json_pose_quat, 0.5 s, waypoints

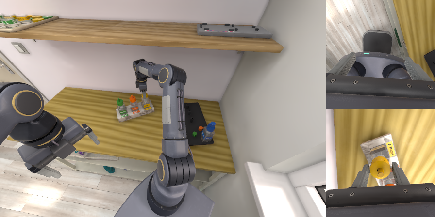R 518 -521 159, 0 0 -100, -70 72 0, 49. L 308 -25 369, 0 0 -100, 0 -100 0, 110. Base. Head -54 47. Camera 19 -66 730, 40 -55 -74, -81 -59 0
{"right": {"position": [0.518, -0.521, 0.159], "rotation": [0.002, 0.377, -0.926, -0.002], "gripper": 0.049}, "left": {"position": [0.308, -0.025, 0.369], "rotation": [0.001, -1.000, 0.000, 0.001], "gripper": 0.110}, "base": [0.000, 0.000, 0.000], "head": [-0.941, 0.827]}

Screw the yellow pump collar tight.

{"right": {"rotation": [0.002, 0.810, -0.587, -0.002]}, "left": {"rotation": [0.000, -1.000, 0.000, 0.000]}, "head": [-0.939, 0.827]}
